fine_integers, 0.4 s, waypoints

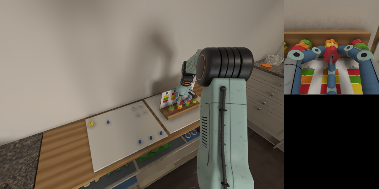R 453 -326 112, 0 1 -100, 51 86 0, 29, tips 0 -23 146, 19 11 147, -19 11 146. Base. Head -27 39. Camera 46 171 662, 69 -35 -63, -45 -89 0
45257,-32559,11158,-8268,-30249,-81,2861,0,-2291,14622,1895,1070,14652,-1928,1110,14613,0,0,0,-4715,6877

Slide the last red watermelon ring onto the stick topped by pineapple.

45249,-32549,11455,-8270,-30248,-89,3842,0,-2882,14634,2383,1331,14674,-2397,1470,14631,-3,8,0,-4708,6881
